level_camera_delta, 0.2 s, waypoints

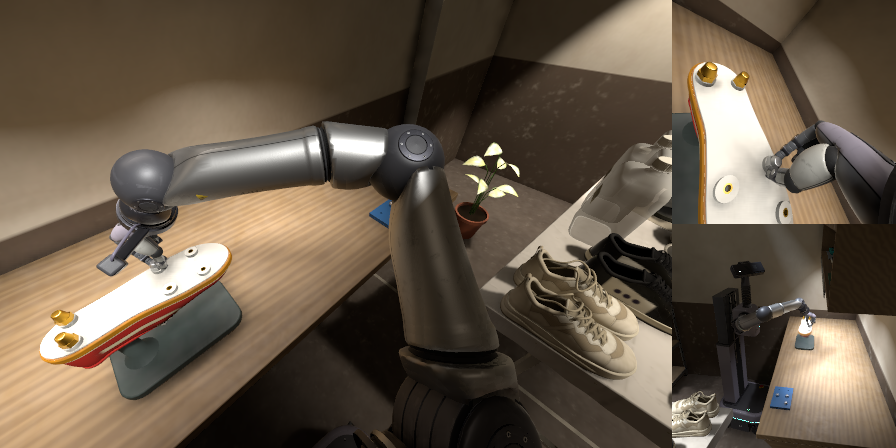R -305 340 254, 0 100 0, -95 0 31, 4, tips 12 27 104, 13 50 105, 6 37 59, -8 34 52. Base. Head -36 44. Camera 510, 0 70 71, 100 0 0

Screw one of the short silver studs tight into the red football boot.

R500500498501577500496t505529488i506474487m500500495r500500497 B500500500 E501500
